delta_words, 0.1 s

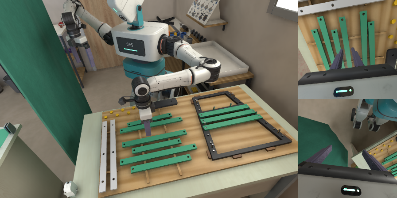R -447 458 956, 0 100 0, 84 0 -54, 128. L -67 626 522, 0 100 0, -18 0 98, 34. Base. Camera 724, -6 64 77, 100 10 0

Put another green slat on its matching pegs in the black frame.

R right 0 tipaway 0 L left 19 down 13 near 6 tipaway 0 B500500500
